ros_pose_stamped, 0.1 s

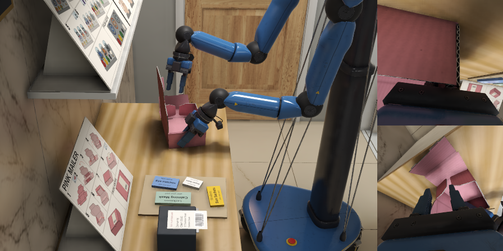R 568 -151 109, 22 28 -93, -88 47 -7, 44. L 580 119 26, 63 2 -77, -3 100 0, 13. Base. Camera 795 1629 1061, -13 -83 -53, -99 15 1
right_pose: {position: {x: 0.5678, y: -0.1510, z: 0.1089}, orientation: {x: -0.511, y: 0.840, z: 0.064, w: 0.170}}
right_gripper: {position: 0.0443}
left_pose: {position: {x: 0.5805, y: 0.1188, z: 0.0255}, orientation: {x: -0.014, y: 0.942, z: 0.007, w: 0.336}}
left_gripper: {position: 0.0134}
base: {forward: 0.0000, left: 0.0000, turn_left: 0.000}

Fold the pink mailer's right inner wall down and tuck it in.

right_pose: {position: {x: 0.5754, y: -0.1744, z: 0.1062}, orientation: {x: -0.393, y: 0.891, z: 0.074, w: 0.214}}
left_pose: {position: {x: 0.5813, y: 0.1192, z: 0.0114}, orientation: {x: -0.014, y: 0.940, z: 0.007, w: 0.342}}
left_gripper: {position: 0.0092}
base: {forward: -0.0001, left: 0.0001, turn_left: 0.000}
